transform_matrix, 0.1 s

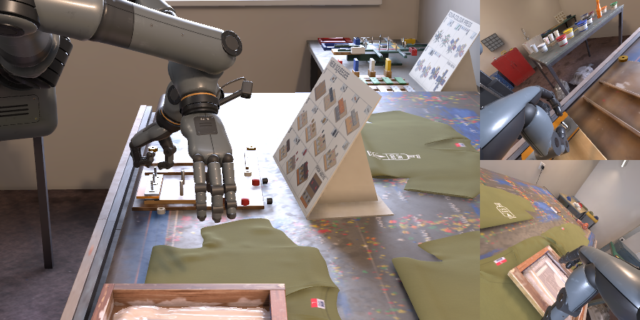R 321 -478 191, 0 1 -100, -17 -99 -1, 96, tips 17 -13 122, 29 106 123, 6 107 125, -18 107 121. L 367 84 55, 11 11 -99, 81 -58 3, 9, tips 17 -28 108, 26 -64 109, 6 -44 74, -13 -40 66. Base. Camera -84 -1615 657, 35 88 -32, 93 -37 0
right matrix: 0.986 -0.166 -0.004 0.321 -0.166 -0.986 0.008 -0.478 -0.006 -0.007 -1.000 0.191; gripper: 0.096; thumb: 0.017 -0.013 0.122; index: 0.029 0.106 0.123; middle: 0.006 0.107 0.125; ring: -0.018 0.107 0.121
left matrix: 0.568 0.815 0.114 0.367 0.808 -0.579 0.106 0.084 0.153 0.032 -0.988 0.055; gripper: 0.009; thumb: 0.017 -0.028 0.108; index: 0.026 -0.064 0.109; middle: 0.006 -0.044 0.074; ring: -0.013 -0.040 0.066
base: 0.000 0.000 0.000

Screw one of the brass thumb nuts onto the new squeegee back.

right matrix: 0.986 -0.166 -0.004 0.320 -0.166 -0.986 0.008 -0.478 -0.005 -0.007 -1.000 0.192
left matrix: 0.569 0.815 0.113 0.367 0.808 -0.579 0.108 0.084 0.153 0.030 -0.988 0.070; index: 0.025 -0.064 0.109; ring: -0.013 -0.040 0.067
